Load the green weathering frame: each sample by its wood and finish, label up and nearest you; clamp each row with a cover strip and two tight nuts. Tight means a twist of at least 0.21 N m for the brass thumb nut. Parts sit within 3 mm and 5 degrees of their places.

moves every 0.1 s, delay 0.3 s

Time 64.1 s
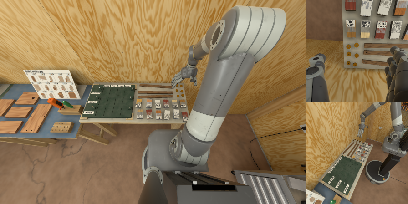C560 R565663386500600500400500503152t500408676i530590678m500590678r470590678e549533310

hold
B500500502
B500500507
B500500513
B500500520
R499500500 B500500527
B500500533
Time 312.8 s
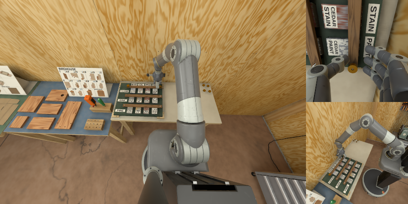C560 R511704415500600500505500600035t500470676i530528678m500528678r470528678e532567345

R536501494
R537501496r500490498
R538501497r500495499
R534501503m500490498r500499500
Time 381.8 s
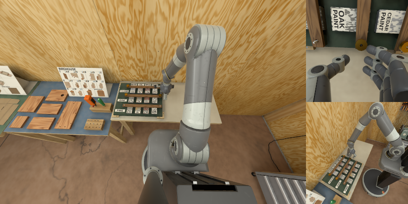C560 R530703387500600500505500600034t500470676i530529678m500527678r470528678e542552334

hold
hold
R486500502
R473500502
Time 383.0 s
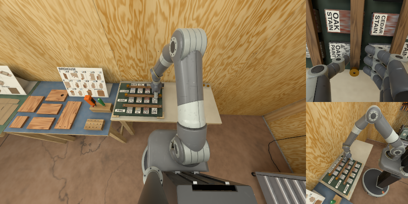C560 R509703386501600500505500600034t500470676i530528678m500528678r470528678e530552334

R545500502
R534501509m500493499
R511501516m500498499
R486500520
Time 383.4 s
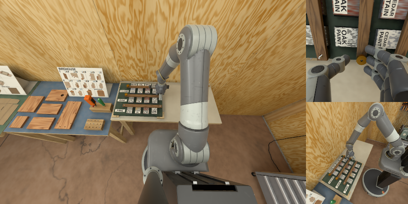C560 R524703384500600501504499600038t500470676i530530679m500531679r470529678e539550333

R472500514
R469500506m500501500
R469499501
R465499501t500505499
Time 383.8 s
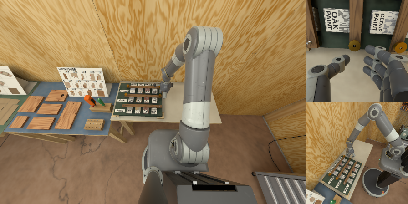C560 R525703391500600500505500600034t500470676i530528678m500527678r470528678e538553336

R468500494t500507498
R476500485t500504499
R496499482t500501500
R515500484
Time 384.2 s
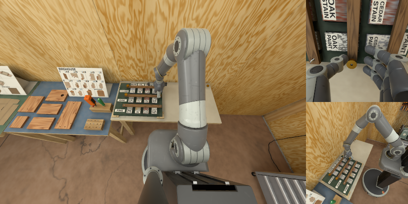C560 R510703389501600500505500600036t500469676i530528678m500528678r470528678e531554335

R528500491
R535500494
R536500496r500493499
R536501498
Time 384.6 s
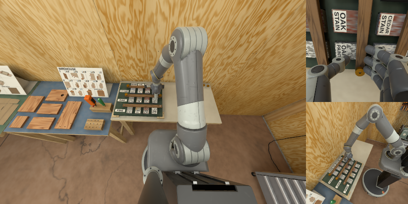C560 R513703384501600501504499600035t500470676i530528678m500528678r470534679e532551333

R532501504m500491499r500499500
R525500510m500496500
R505500516i500494499m500499500r500501500
R484500520500500500500i500498499
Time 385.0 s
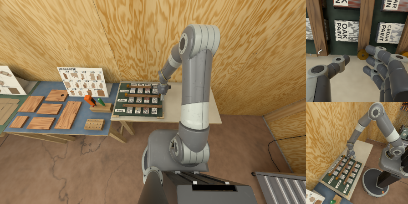C560 R527703384500600500505500600036t500470676i530533679m500529678r470527678e540550333

R472500514
R470500506
R469500501i500501500e485503502
R465499501t500505499
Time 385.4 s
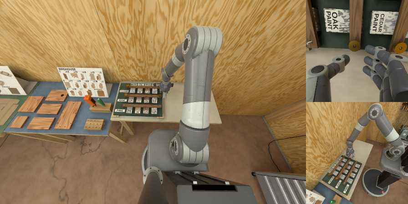C560 R524703391500600500505500600035t500469676i530527678m500528678r470528678e538553335

R468500494t500507498
R476500485t500504499
R495499482t500501499
R514499484
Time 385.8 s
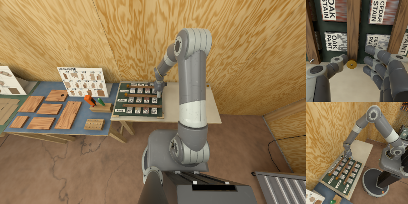C560 R512703390500600500505500600037t500468676i530528678m500528678r470528678e531554336

R527500490t500499500
R535500494
R536501496r500492499
R536501498r500496499
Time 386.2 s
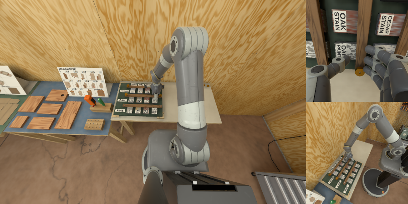C560 R513703384500600501504499600035t500470675i530528678m500528678r470534679e532551333

R532500503m500492499r500499500
R525500510m500496499
R505500517i500494499m500499500
R484500519
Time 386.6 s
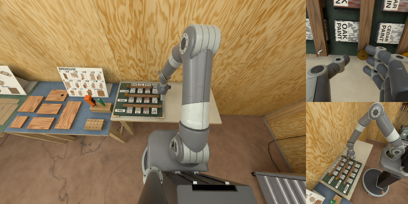C560 R525703384500600501504499600037t500470675i530533679m500530678r470527678e541550333

R472500506i500499500
R471500492
R482500490
hold
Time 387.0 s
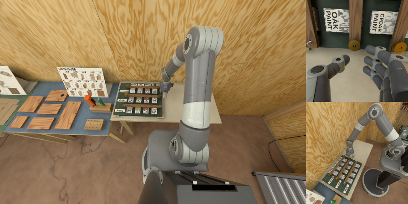C560 R523703389500600500505500600035t500470675i530528678m500528678r470528678e539553335

hold
hold
R514499504
R524499508
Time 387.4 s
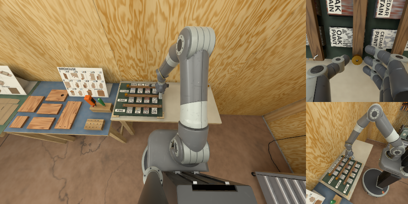C560 R519703387500600500505500600035t500469676i530528678m500528678r470528678e535552334

R508500510
R483500509
R468500504
R464500500t500504500
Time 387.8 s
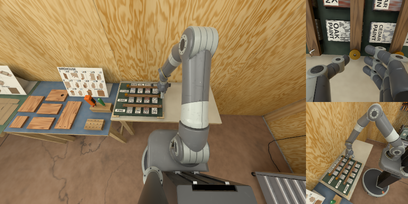C560 R523703390500600500505500600035t500469676i530528678m500528678r470528678e538553335

R468501494t500508499
R476500486t500504499
R495499482t500501500
R514500483
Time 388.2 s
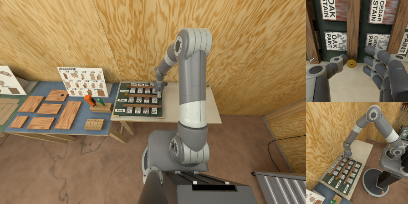C560 R511703390500600500505500600036t500469676i530528678m500528678r470528678e531554335

R528500490
R535501494r500496499
R536501496r500493498
R536501497r500497499
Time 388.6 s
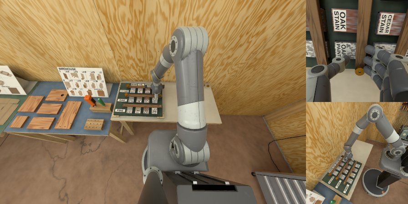C560 R512703384500600501504499600035t500470676i530528678m500528678r470534679e532551333

R532500504m500492498r500499500
R526500510m500497499
R505500516i500494499
R484500518i500498500e495509508
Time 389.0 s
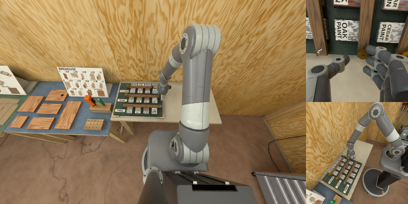C560 R526703384500600501505499600037t500470676i530534679m500529678r470528678e541550333

R471500506
R471500493
R483499491
R494499496
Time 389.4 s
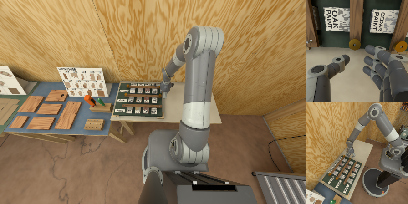C560 R526703390500600500505500600035t500470676i530528678m500528678r470528678e540553335

hold
hold
R500500500500494500500
R500500500500486500500
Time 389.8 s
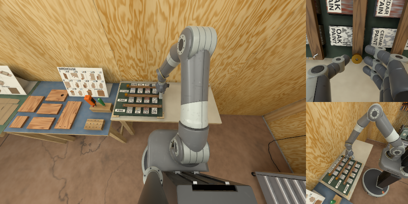C560 R519703387500600500505500600035t500470676i530528678m500528678r470528678e536552334

R500500500500476500500
R500499500500467500500
R500499500500461500500
R500500500500457500500
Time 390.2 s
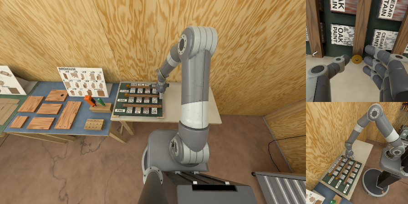C560 R519703387500600500490500599035t500470676i530528678m500528678r470528678e539552335

R500501500500456500500
R501501500500456501500
R502501499501458502500
R503501499502462504500
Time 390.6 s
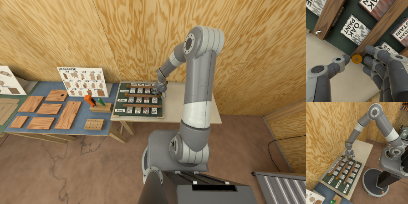C560 R519703387500600501428500569035t500470676i530528678m500528678r470528678e545553336

R502501500501471505500
R502501501501481505500
R501501501501491504500
hold
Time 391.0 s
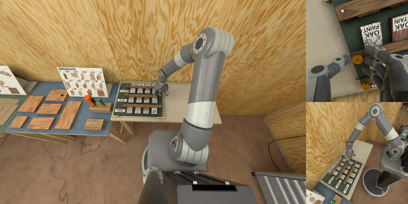C560 R520703387495600501402495520035t500470676i530528678m500528678r470528678e556556336

hold
hold
Rt500506500i500495500m500496500r500495500
hold
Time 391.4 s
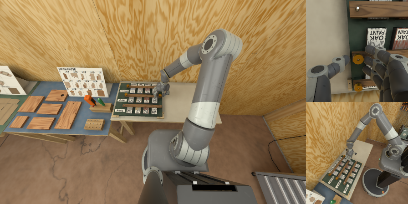C560 R520703387491600502401491511035t500470676i530528678m500528678r470528678e560557336

Ri500495500m500496500
Rt500506500i500495500m500501500r500495500
Rt500505500i500495500r500495500
Rt500505500i500495500
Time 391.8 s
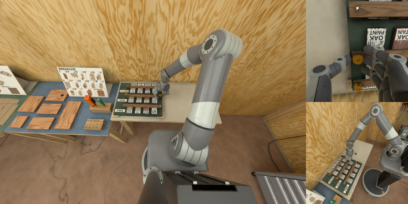C560 R520704387491600501401491512028t500475676i530523678m500526678r470523678e560557336

Rt500506500i500495500r500495500
Rt500500499i500495500r500495500
Ri500495500r500495500
Rt500499499i500495500r500495500
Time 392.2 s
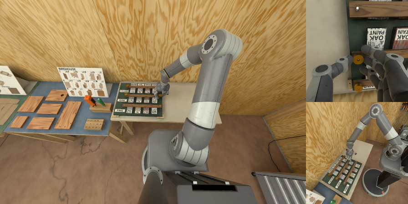C560 R520704387491600501401491512025t500479676i530517678m500527678r470518678e560557336

Ri500494500r500495500
Ri500494500r500495500
Ri500495500r500495500
Rt500504499i500498499m500498499r500499499
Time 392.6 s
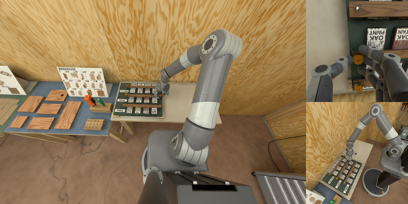C560 R520704387491600501401491512026t500478676i530512678m500527678r470512678e560557336

Rt500513495i500494497m500493498r500495497
Rt500518493i500493496m500490497r500493496
R500500499500503500500t500513495i500496497m500493498r500496498
R499500499500509500500t500513495i500497499m500491498r500497499
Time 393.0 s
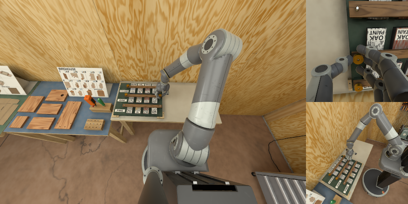C560 R520704387491600501401491512024t500479675i530507677m500527678r470508677e560557336

R498499499500515500500t500514494i500498499m500489497r500498499
R498499499500520500500t500516493i500497499m500487497r500497499
R498499499500522500500t500519491i500496498m500486496r500496498
R498499499500522500500i500496498m500485495r500496498
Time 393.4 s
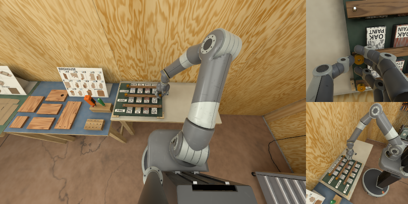C560 R520704387491600502403491525022t500482675i530501675m500527678r470503675e558556335

R497499500500522500500t500520491i500496499m500483496r500496499
R497499500500521500500m500483495
R497499500500520500500
R497499501500520500500t500520491m500482495r500498500
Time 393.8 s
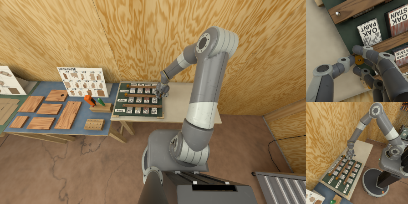C560 R520704387493600505417491555021t500483674i530497673m500527678r470499673e552553335

R497499501500519500500i500499500m500481495
R497499502500518500500
R497499502500518500500i500499500
R497499502501518500500
